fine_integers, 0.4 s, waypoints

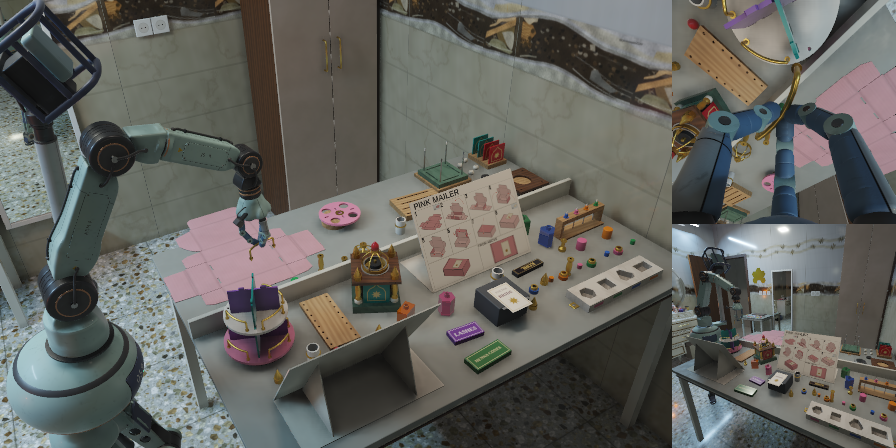R 445 205 304, 4 -4 -100, -59 81 -5, 3, tips 0 -12 147, 7 5 146, -6 5 146. Base. Camera 557 -1178 1271, 6 83 -56, 99 -10 -4
44527,20501,30363,-9644,29632,-739,275,0,-1244,14712,664,476,14559,-594,460,14606,0,0,0

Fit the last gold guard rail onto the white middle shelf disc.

35787,16541,27730,-11752,28856,-1219,0,-100,-145,14203,64,-223,14159,127,-335,14090,-9,12,0
